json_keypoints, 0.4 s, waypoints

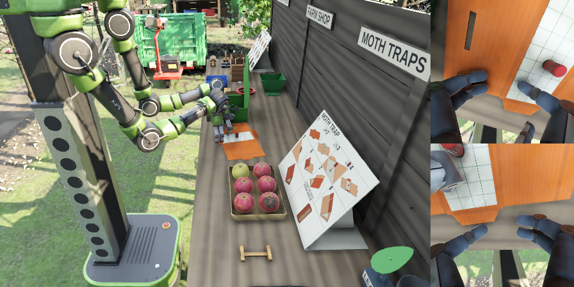R 472 135 28, 2 -10 -99, 20 -97 10, 44, tips 0 -31 130, 12 30 131, -12 30 131. L 508 248 5, 2 -4 -100, 44 -89 5, 46, tips 0 33 131, 12 -31 132, -12 -30 132. Base. Camera 509 -1011 732, -4 85 -53, 100 2 -3
{"right": {"points": [468.9, 147.4, 147.8, 465.5, 166.6, 25.2, 478.3, 104.2, 31.8], "thumb": [0.0, -31.3, 130.0], "index": [11.5, 29.8, 130.8], "middle": [-11.5, 29.9, 130.5]}, "left": {"points": [505.2, 252.5, 124.7, 522.8, 218.0, 6.4, 493.5, 277.1, 3.3], "thumb": [0.0, 32.6, 131.4], "index": [11.5, -31.2, 132.0], "middle": [-11.5, -29.8, 132.2]}, "base": [0.0, 0.0, 0.000]}

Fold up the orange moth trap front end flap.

{"right": {"points": [455.1, 145.8, 139.5, 451.7, 165.0, 16.8, 464.0, 102.2, 23.5], "thumb": [0.0, -31.1, 129.9], "index": [11.5, 29.7, 130.9], "middle": [-11.5, 29.4, 130.8]}, "left": {"points": [507.3, 251.0, 158.1, 525.0, 216.8, 39.8, 496.0, 275.4, 36.6], "thumb": [0.0, 31.7, 130.0], "index": [11.5, -30.8, 131.3], "middle": [-11.5, -30.4, 131.5]}, "base": [0.0, 0.1, 0.001]}
